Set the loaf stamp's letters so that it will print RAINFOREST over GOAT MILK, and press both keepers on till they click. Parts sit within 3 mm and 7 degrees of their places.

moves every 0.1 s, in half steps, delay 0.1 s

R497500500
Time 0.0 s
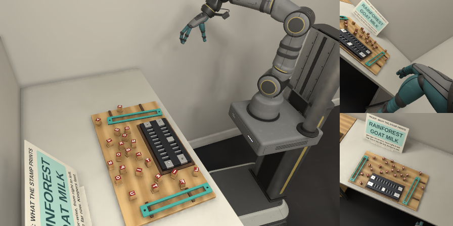C539 R531609516500600500404500472080t513490603i518589604m503590605e618572481

R497494500
R497482500e500482500
R500464500e500464500
R500446500e500448500
R500432500e499442502
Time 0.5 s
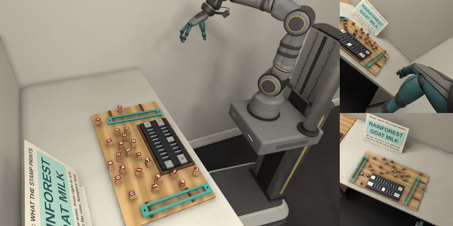C539 R531606516500600500404500472080t513490603i518589604m503590605e618568481

R497432500e499442502
R497436500e499442502
R497442500e500442500
R499448502e500442500
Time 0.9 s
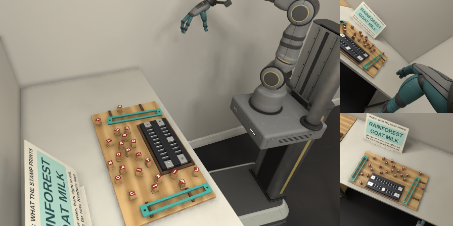C539 R531595516500600500404500472080t513490603i518589604m503590605e618558482

R500462500e501448498
hold
hold
R497496500
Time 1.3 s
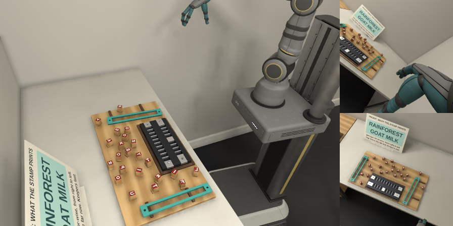C539 R531589516500600500404500472080t513490603i518589604m503590605e618552481

hold
hold
hold
hold
B507502504
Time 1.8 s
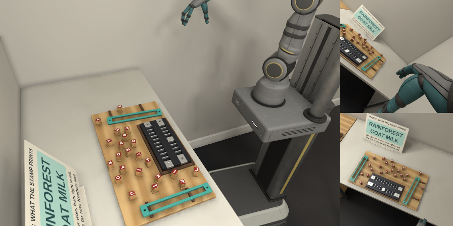C539 R531589516500600500404500472080t513490603i518589604m503590605e618552481

B520505512
B535509522
B547512529
B552514532
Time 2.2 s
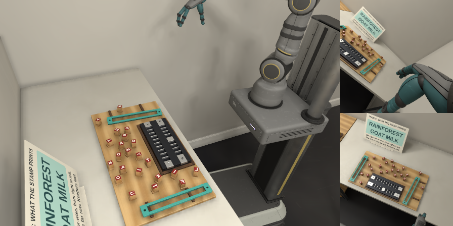C539 R524589509500600500405500469080t513490603i518589604m503590605e612552477

B550514531
B541511526
B528507517
B512503508
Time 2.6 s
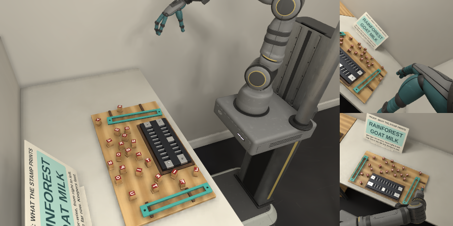C539 R502589486500600500408500460080t513490603i518589604m503590605e593552463

hold
hold
hold
hold
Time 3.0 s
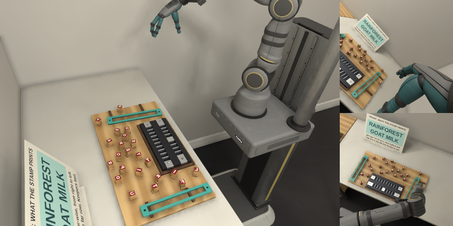C539 R502589485500600500408500460080t513490603i518589604m503590605e593552462

hold
Ri499500500m500493500
Ri497500500m500474495
Ri496500500m501455478
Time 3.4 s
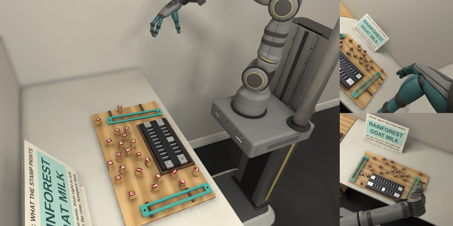C539 R502589485500600500408500460080t513490603i517589604m503586605e593552462

Ri496500500m502456461
Rm501473463
Rm500491478
Rm501498494
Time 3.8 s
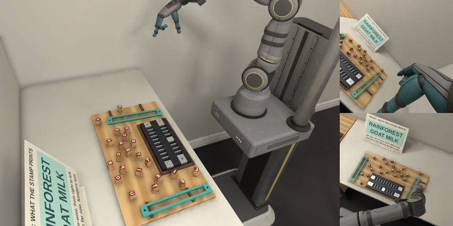C539 R502589485500600500408500460060t513490603i513588604m505537567e593552462

Rm500499497
R497504497500502497500t500503501i500497501
R493522483499510492500t500508501i500491501m500500498
R486546464499520480500t500511501i500488501
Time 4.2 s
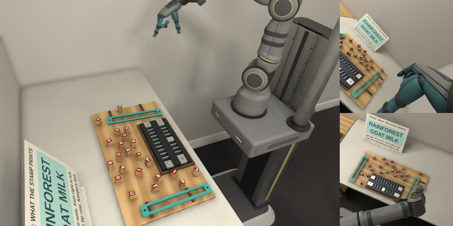C539 R501590485501600500408501461055t513492604i513584605m505536562e593552462

R480580437495536466500t500512501i500490500
R473606418491548455500t500511500
R471624405487556448500t500511500i500494499
R470632401484560449500t500511500i500490500
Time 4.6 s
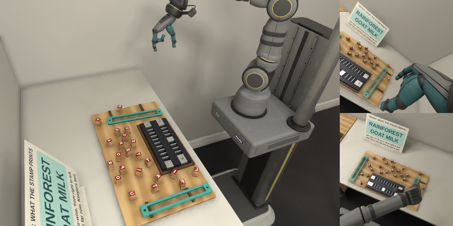C539 R499602475519598495404517478038t513505605i513574606m505536562e590552463

R470634401481564449500t500510500i500489500
R471634403477566450500t500509500i500490500
R474634402473568452500t500507500
R476630407472568456500t500503499i500493499
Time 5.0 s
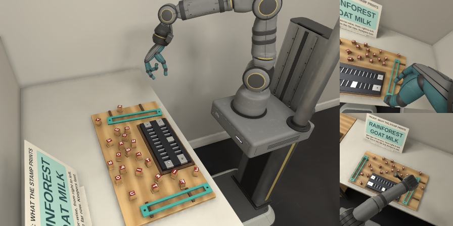C539 R495623459540588474410543507020t513516605i513562606m505536562e578553467

R481612422475558465500t501517495i502480494m500500498
R486584440480544474500t500503499i500496499m500500501
R492550464488528484500t499499501i499505501m500500501
Rt499493502m500500501
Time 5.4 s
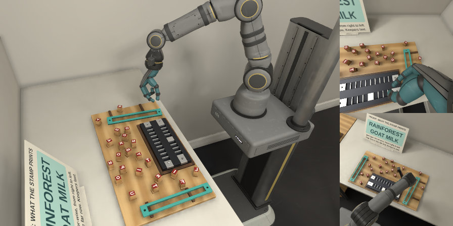C539 R493640445545573449427563526008t513524603i513553604m505536562e563557470

hold
hold
hold
R501498498
R510490482504498501500
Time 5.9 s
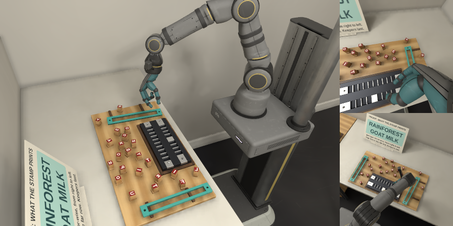C539 R492641445545572447428564528015t512520604i513559605m505536562e563558470

R525480463513496501500
R542464433523492501500
R558452410531490501500
R567444394535488499500
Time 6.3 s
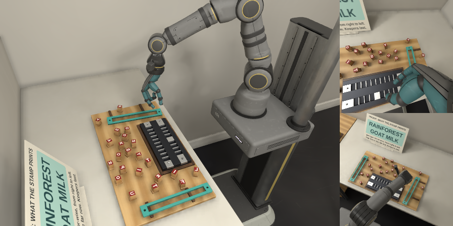C539 R497638438545576454427562530015t512520604i513559605m505536562e568555466

R571442389540488497500
R572440388541490496500
R569442391541490496500
R559450405534492498500
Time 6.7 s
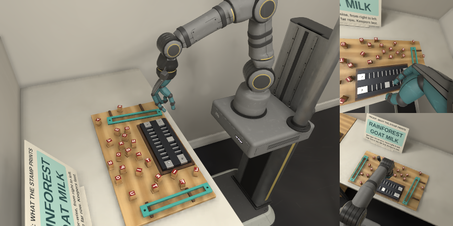C539 R508629421549583474426555538015t512520604i513559605m505536562e573554460

R545462428527494497500
R528476456
hold
hold
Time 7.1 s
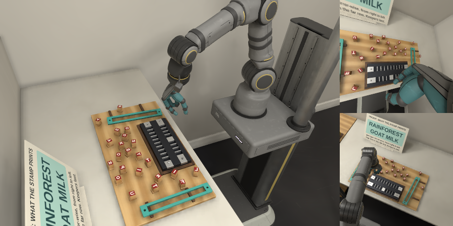C539 R515623411550586487425550543015t512520604i513559605m505536562e572555457

hold
hold
R487520497502506507500
R473542492505516515500
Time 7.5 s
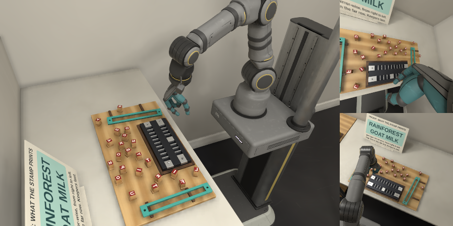C539 R516623410550586488425550544015t512520604i513559605m505536562e571555457

R454574486510528528500
R438598480514538536500
R428614476518542543500e428540458
R425622474521544545500
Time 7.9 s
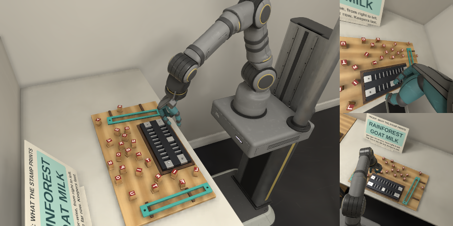C539 R507637407533593487428534560015t512520604i513559605m505536562e564558453

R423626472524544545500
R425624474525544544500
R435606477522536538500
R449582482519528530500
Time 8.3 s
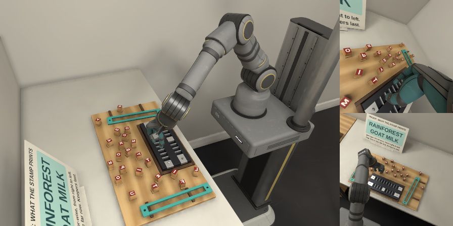C539 R495654404512599494438512577015t512520604i513559605m505536562e553567444

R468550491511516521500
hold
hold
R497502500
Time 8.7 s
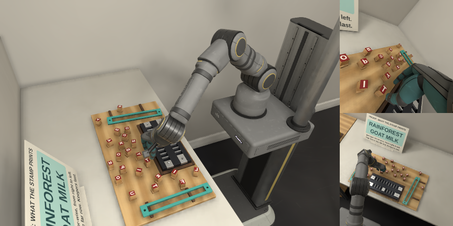C539 R490663402500600500445500583015t512520604i513559605m505536562e548576435

hold
hold
R491490498500506500500
R483484495500512500500
R474490493500516500500
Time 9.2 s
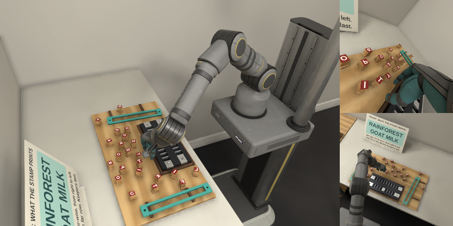C539 R489662402500600500446500584015t512520604i513559605m505536562e548577435

R473504495502516501500
R480508496502512501500
hold
R496502502
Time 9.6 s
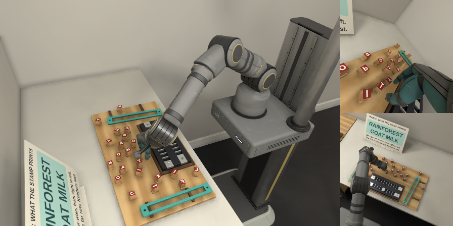C539 R486662401500600501453499588015t512520604i513559605m505536562e546581432

hold
hold
hold
R487504497498492499500t500502500i500498500
R476510494498486499500t501505499i501496499
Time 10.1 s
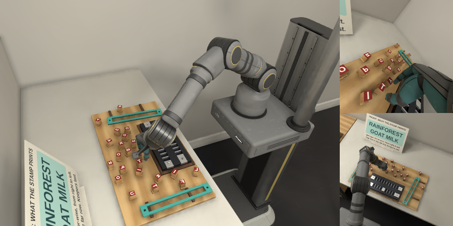C539 R485663401500600501453499589015t512520604i513559605m505536562e545581432

R476522494498486499500t500502500i500498500
R484530497t500504499i500496499
R493536499t501508498i501492498m500500498
R499536502500498500500t500499500i500501500m500501500
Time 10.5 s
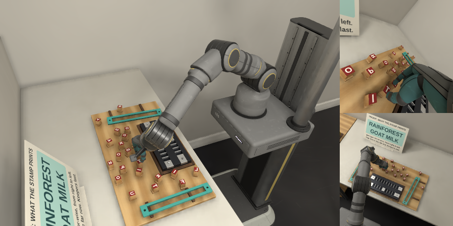C539 R482666400500600500448500585010t513524604i513555605m505536562e544584432

R499528502m500500501
R499518502t499497501i499502501m500500501
R500510500t500497501i500498501
hold
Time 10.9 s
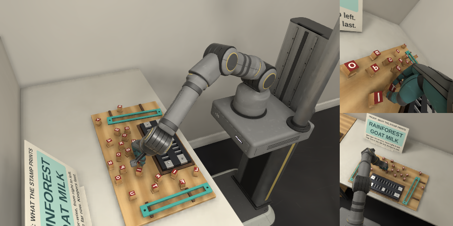C539 R482671400500600500447500585010t513523604i513556605m505537562e543586431

Ri500496500
Rt500504499i500497499
Rt501510498i501492498m500500498
Rt500505500i500498500m500500501
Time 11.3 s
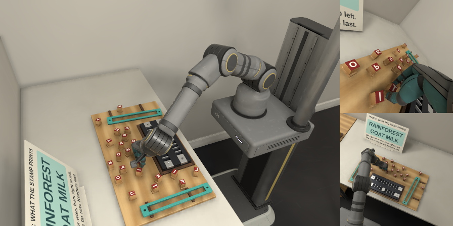C539 R482671399500600500447500585010t513522604i513552605m505537562e543586431

Rt500501500i500497500m500500501
Rt500506498i501492497m500500499
Rt501511497i502487495m500500497
Rt501512496
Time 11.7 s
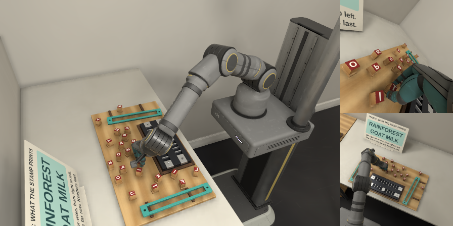C539 R482671399500600500447500585007t513524604i513550605m505537562e543586431

Rt501513496i502488496m500500497
Rm500500497
hold
R499496502m500500497
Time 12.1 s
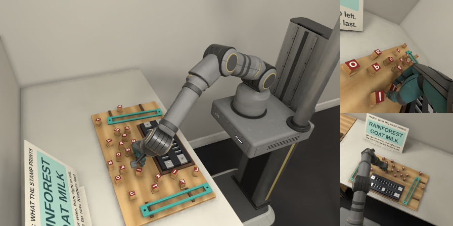C539 R482671399500600500447500585006t513525604i513550605m505537558e543586431

R499484502
R499470502
R500454503m500500498
R503444503500498500500
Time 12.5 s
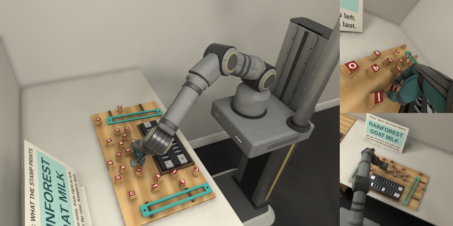C539 R482668399500600500447500585006t513525604i513550605m506537556e544584431

R509440505497484500500e516454527
R519444506496466502500m500501498
R530460511493440502500
R545476513492418501500
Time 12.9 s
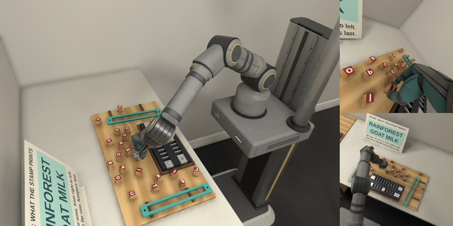C539 R484660400500600499439501579006t513525604i513550605m506537553e548575437

R552490516490404499500
R558496516489398498500
R558498516487396497500
R558500516488396495500
